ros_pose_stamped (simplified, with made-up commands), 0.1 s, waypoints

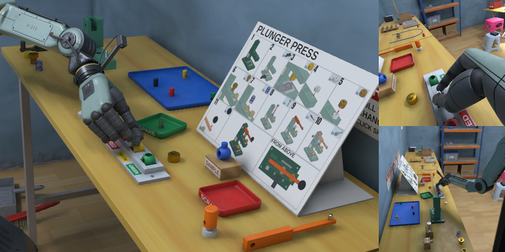R 125 -700 50, 35 -60 -72, -86 -50 0, 0, tips 21 41 149, 22 68 151, 8 53 82, -13 50 73. Camera -740 -1565 623, 71 58 -40, 65 -75 6
pose: {position: {x: 0.1253, y: -0.6997, z: 0.0503}, orientation: {x: 0.804, y: -0.462, z: 0.323, w: 0.188}}
gripper: {position: 0.0000}
thumb: {thumb_x: 0.0207, thumb_y: 0.0412, thumb_z: 0.1486}
index: {index_x: 0.0217, index_y: 0.0679, index_z: 0.1507}
middle: {middle_x: 0.0081, middle_y: 0.0527, middle_z: 0.0816}
ring: {ring_x: -0.0135, ring_y: 0.0495, ring_z: 0.0725}

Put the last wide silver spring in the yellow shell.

pose: {position: {x: 0.1255, y: -0.6998, z: 0.0503}, orientation: {x: 0.805, y: -0.464, z: 0.319, w: 0.184}}
gripper: {position: 0.0011}
thumb: {thumb_x: 0.0208, thumb_y: 0.0409, thumb_z: 0.1484}
index: {index_x: 0.0218, index_y: 0.0681, index_z: 0.1504}
middle: {middle_x: 0.0081, middle_y: 0.0526, middle_z: 0.0803}
ring: {ring_x: -0.0135, ring_y: 0.0495, ring_z: 0.0726}
